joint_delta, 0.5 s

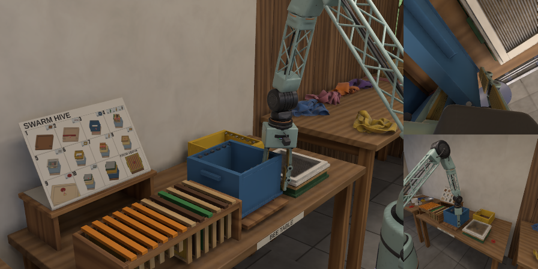R joints 13 39 127 8 12 24, 622 -123 86, 3 2 -100, -69 -72 -4, 59. Torso joints 85. Base. Camera -291 1264 874, 64 -69 -34, -73 -68 -1

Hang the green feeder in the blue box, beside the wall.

R501481499497521504499 B500500500
